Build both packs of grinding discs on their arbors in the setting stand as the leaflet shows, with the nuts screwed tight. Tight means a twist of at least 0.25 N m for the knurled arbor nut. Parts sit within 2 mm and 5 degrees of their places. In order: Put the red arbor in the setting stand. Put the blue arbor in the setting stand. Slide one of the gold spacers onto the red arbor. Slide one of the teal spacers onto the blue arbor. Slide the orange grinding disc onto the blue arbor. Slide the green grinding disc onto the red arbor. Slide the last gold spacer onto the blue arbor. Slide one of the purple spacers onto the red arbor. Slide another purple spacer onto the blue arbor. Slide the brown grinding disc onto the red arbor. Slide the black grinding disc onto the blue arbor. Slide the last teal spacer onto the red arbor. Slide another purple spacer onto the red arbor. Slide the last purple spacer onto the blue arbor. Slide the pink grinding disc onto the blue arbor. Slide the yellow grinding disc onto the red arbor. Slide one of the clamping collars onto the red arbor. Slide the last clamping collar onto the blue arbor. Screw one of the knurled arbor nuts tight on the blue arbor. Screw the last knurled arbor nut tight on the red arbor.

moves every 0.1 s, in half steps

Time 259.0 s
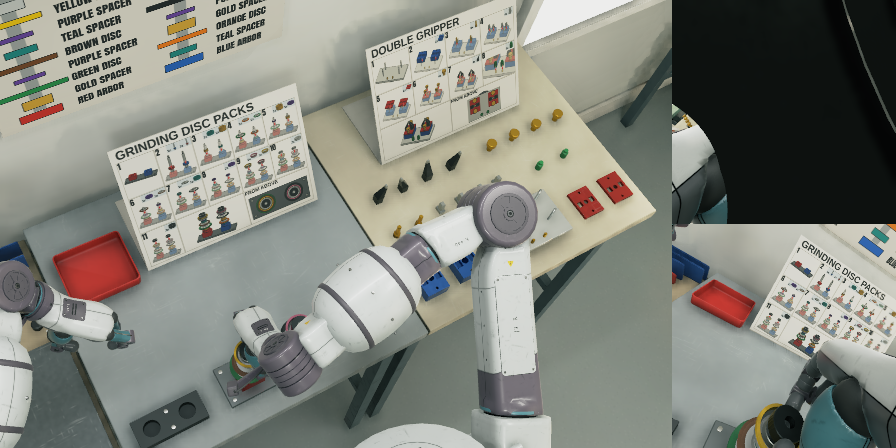C561 R499886381498600499467501594016t523532633i526583635m508554584e602813423 L428869374501600500401501489029t524476633i525408635m509446592e407840270

R501498498500546497500m500500496
R500498497500546497500e447478480
R500498500501546498500m500501497
R500498500501546498500e457464470
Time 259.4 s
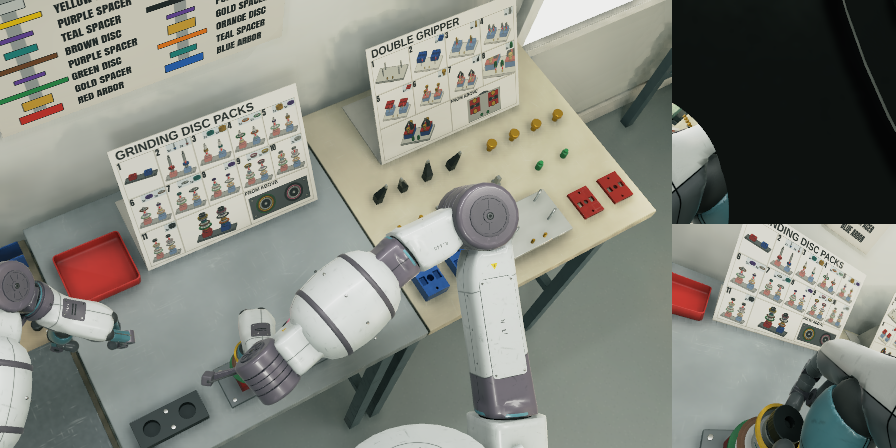C561 R499886381499600499499501600016t524532633i526583635m509554580e592810420 L428869374501600500401501489029t524476633i525408635m509446592e407840270

R500498500501546498500
R498498499501546498500m500501499e458478476
R498498499501546498500
R500498500500546497500
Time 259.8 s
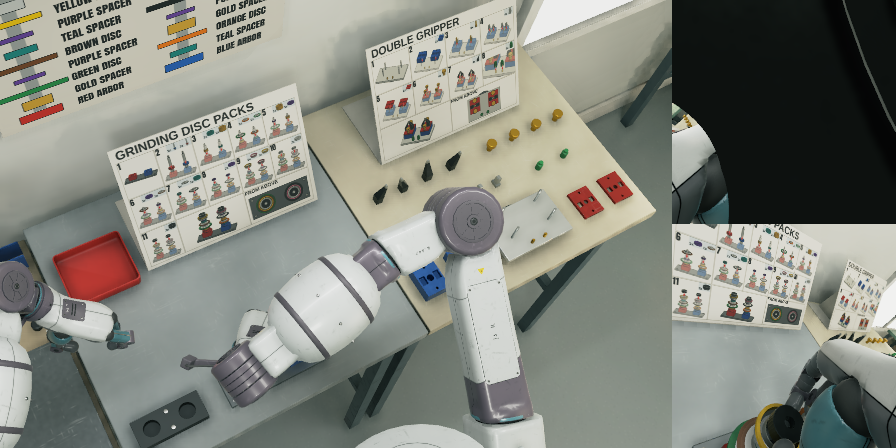C561 R499886381498600499531501595017t524532633i526583635m508556579e584805415 L428869374501600500401501489029t524476633i525408635m509446592e407840270

R500498500500546497500e467490483
R500498500500544500500
R498498499500528500500
R500498500
